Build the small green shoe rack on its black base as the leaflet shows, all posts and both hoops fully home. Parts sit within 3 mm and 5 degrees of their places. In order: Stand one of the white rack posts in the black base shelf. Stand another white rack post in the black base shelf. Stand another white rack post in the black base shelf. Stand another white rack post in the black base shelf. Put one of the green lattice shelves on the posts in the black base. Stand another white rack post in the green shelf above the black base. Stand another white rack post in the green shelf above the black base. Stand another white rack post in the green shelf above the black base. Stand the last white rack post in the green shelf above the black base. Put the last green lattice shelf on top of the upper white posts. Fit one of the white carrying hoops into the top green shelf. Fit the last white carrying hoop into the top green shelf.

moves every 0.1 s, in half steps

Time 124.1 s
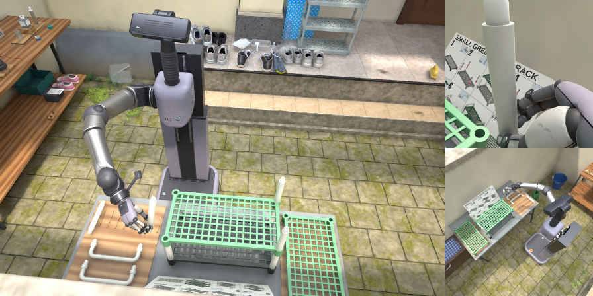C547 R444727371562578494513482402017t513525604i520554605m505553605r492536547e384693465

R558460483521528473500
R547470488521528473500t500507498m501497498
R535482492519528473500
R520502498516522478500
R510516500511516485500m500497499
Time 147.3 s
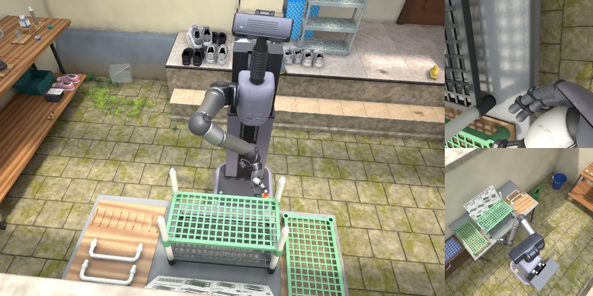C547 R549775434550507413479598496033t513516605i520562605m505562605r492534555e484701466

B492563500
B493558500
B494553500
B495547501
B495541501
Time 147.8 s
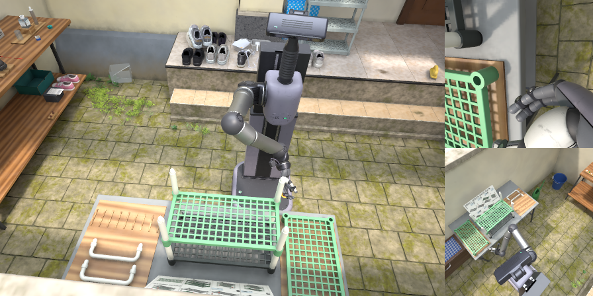C547 R583775436550507414479598496033t513516605i520562605m505562605r492534555e515701468

B496534500
B497527500
B498519500
B499511500
hold
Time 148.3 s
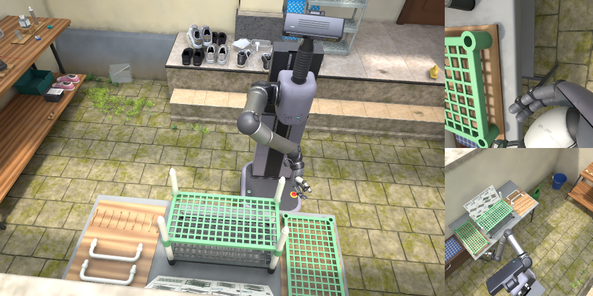C547 R597775437550507414479598496033t513516605i520562605m505562605r492534555e528701468

hold
R500502498506510491500t500499499i500502500m500501500
R501504496513522483500t500497499i500504500m500503500
R502508491519530476500t500497500
R501512485521532473500
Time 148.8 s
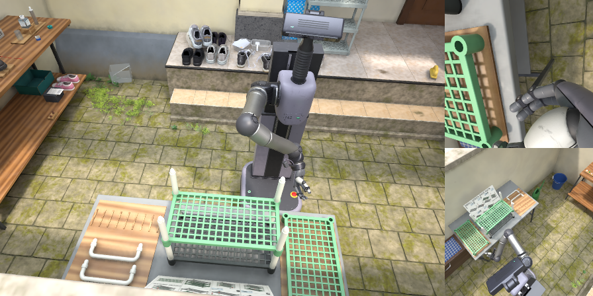C547 R596776436541509409487599504038t513514604i520565605m505565605r492534555e527703468

R500516480521532473500
R497518476519532474500
R497520476519530474500
R497520474519530474500
R499518476519530474500
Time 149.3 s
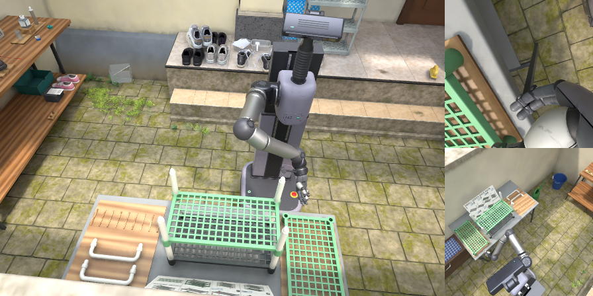C547 R595781430521517404511598519040t513513605i520566605m505565605r492534555e524710468

R500514480519532474500
R501510484521532473500
R502506489519530476500
R501502494513520483500
hold
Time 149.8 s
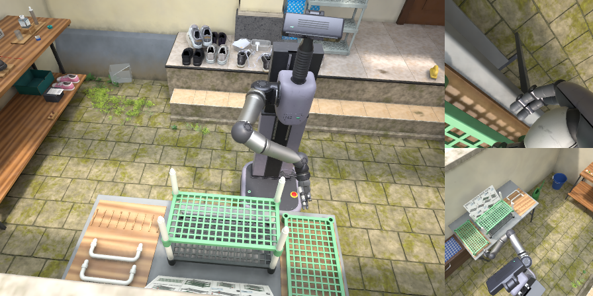C547 R594784427503529404534590528040t513513605i520566605m505565605r492534555e523714468

hold
hold
R501504484
R501508465
R501512455
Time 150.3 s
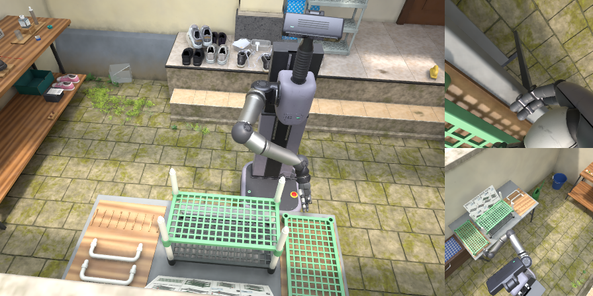C547 R594785423503529404535589528040t513513605i520566605m505565605r492534555e523714468

R501510455
R500506461
R499502465
R499500467
R498498470
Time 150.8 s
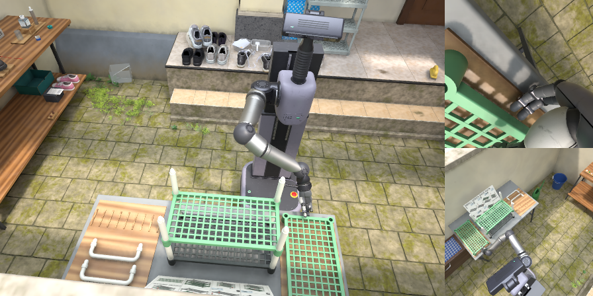C547 R594786414503529404535589528040t513513605i520566605m505565605r492534555e525715468

R500498469
R498498472
R500498480
hold
hold
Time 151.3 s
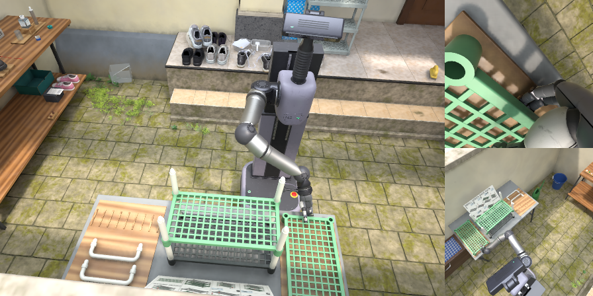C547 R593786409503529404535589528040t513513605i520566605m505565605r492534555e526715467

hold
R505492503492502512500t500505500i500496500m500496500
R507486507482506524500t500506500i500495500m500495500
R510484508476508532500t500506500
R511486506470508533500t500505500i500496500m500501500
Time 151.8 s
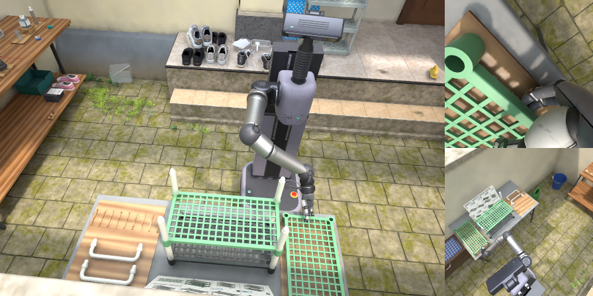C547 R594784410496519402523596518031t513519605i520561605m505562605r492534555e531714466

R509488506467506529500t500505500i500496500m500501500
R509492504465506528500t500505500i500501500
R507494505464506524500t500505500
R505496505465504519500t500504500
R503494505470502512500t500505500
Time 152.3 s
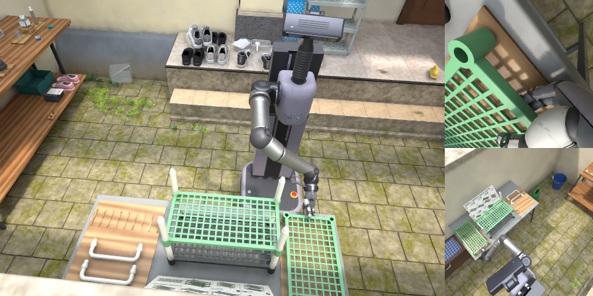C547 R595782410491492401505600491026t513526605i520564605m505563605r492534555e542717464

R503492504475502507500t500505500i499500500
R501492504478502502500t500505500
R501490504480502502500t500505500e518506500
R501490504480500502500t500504500e516504499
R502492502482500502500t500505500
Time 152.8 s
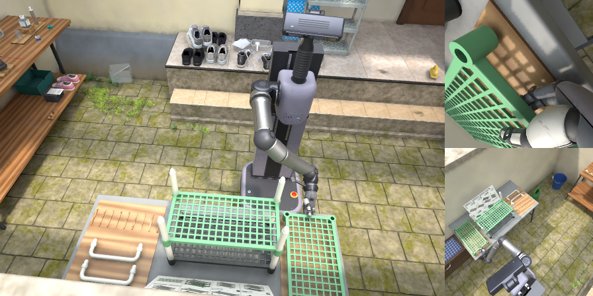C547 R595779411491475404502597475020t513532605i520564605m505564605r492534555e546719464

R500494502484500501500t500505500
R500490500488500500500t500503499i500498500m500497500
R500492500490500500500t501509495i500494499m500494498r500501498
R500492500t502516491i499490498m500489497r500500497
R500496502496502501500t502519489i499488498m500488496
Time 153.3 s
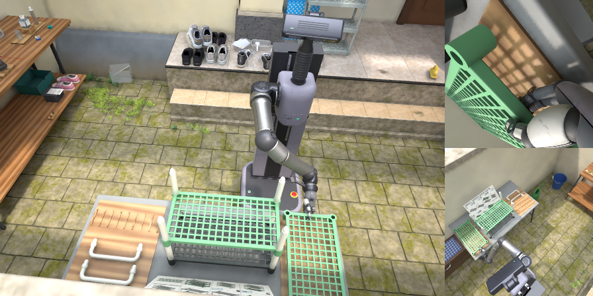C547 R595778411491468406502594467005t514542601i519560604m505560604r492534553e547720464

Rt501514492i499491498r500500498
R500498502498500500500r500500498
Rt502514492m499491497r500500498
Rr500500498
R500494502496500501500t502515492r500500498
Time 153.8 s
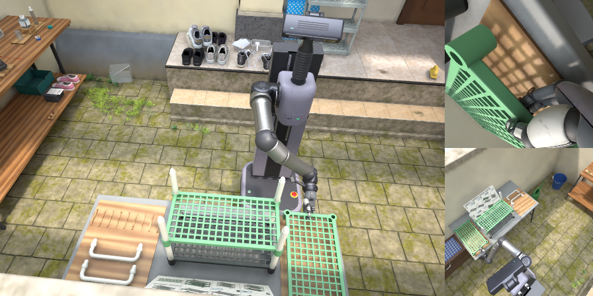C547 R595778411491467406501594467004t514542601i519558604m505559604r492534551e547720464

R502480502484502503500
R502464500473500506500i500492498r500501498
R502452500464498505500
R500446500467492507500
R500438500479480506500t502518490r500501498
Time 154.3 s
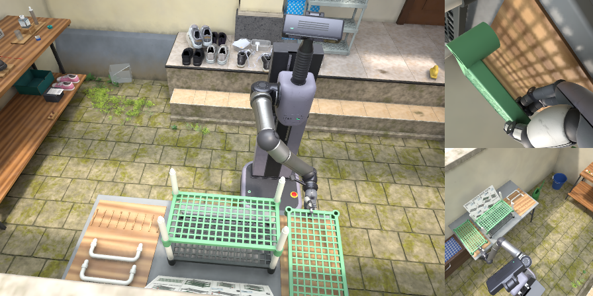C547 R596769411495450413499587450008t514540602i520559604m505560604r491535549e549719464

R502428498491468508500
R504414497502460508500
R506404499504458507500e444390518
R506390501506456507500e437386529
R507382503505456505500e431388543
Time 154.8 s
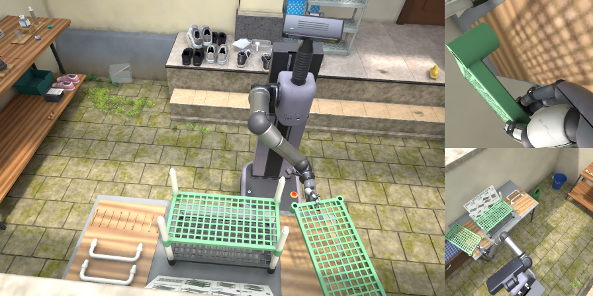C547 R597750410524454415509589455007t514540602i520559604m505560604r491536547e538699467

R503372504503456505500e420392557
R495366507503456504500e415402571
R486364513500456502500e407416583
R477366519500456502500
R466370523500456500500
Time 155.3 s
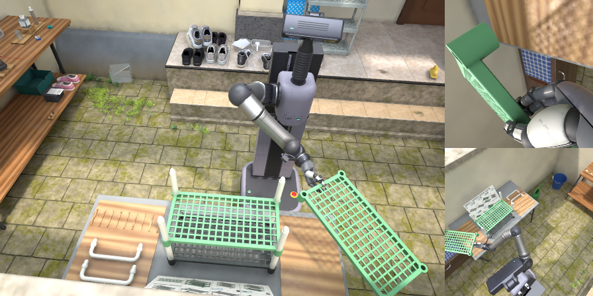C547 R596721413553458426521591464007t514540602i520559604m505560604r491536547e519677483

R455374528500458498500
R440382535499460496500
R428392539499460496500
R417404544499460496500
R407416546497462495500m500491498
